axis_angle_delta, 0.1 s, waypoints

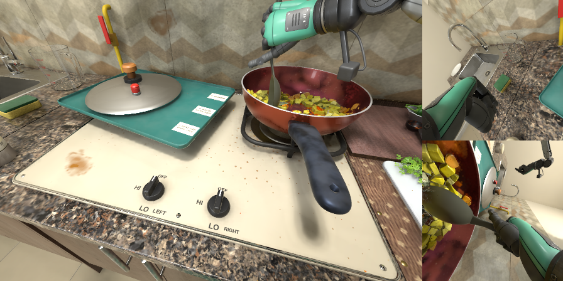R 710 -142 193, 89 3 -46, -3 100 0, 0, tips 63 97 78, 23 46 56, 5 45 53, -12 43 49, -28 42 61. L 617 517 196, -2 0 -100, -71 -70 2, 0, tips 21 -44 81, 18 -48 124, 6 -44 74, -10 -40 66, -22 -38 60. Base. Head 0 24. Camera 219 0 302, 76 0 -65, 0 -100 0

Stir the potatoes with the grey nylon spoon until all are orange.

right position: 3.0 0.0 0.0; rotation: 0.62 0.49 0.61 0.4; thumb: 0.1 -0.1 0.1; index: 0.0 0.2 -0.1; middle: 0.0 0.2 0.0; ring: 0.0 0.1 -0.2; little: 0.0 0.0 0.0
left position: 0.0 0.0 0.1; rotation: 0.81 -0.55 -0.18 0.2; thumb: 0.0 -0.1 0.0; index: -0.1 0.0 -0.1; middle: 0.0 0.0 0.0; ring: 0.0 0.0 0.0; little: 0.0 0.0 0.0
base: 0.0 0.0 0.0
